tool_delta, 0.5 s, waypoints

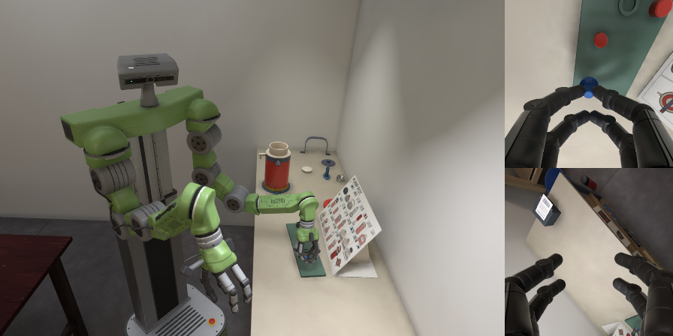R -40 659 526, 30 91 -28, -64 40 65, 64, tips 19 -40 146, 18 40 146, -18 40 146, -18 -40 146. L 256 1006 1007, 7 96 -26, 97 -1 24, 8, tips 19 11 147, 18 -12 147, -18 -5 146, -18 8 146. Base. Camera 1086, 1 49 87, 100 -2 0

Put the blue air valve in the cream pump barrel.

R500500500500500500501t500500500i500500500m500500500r500499500 L554538411500501498492t500493498i500511495m500509496r500491496 B500500500
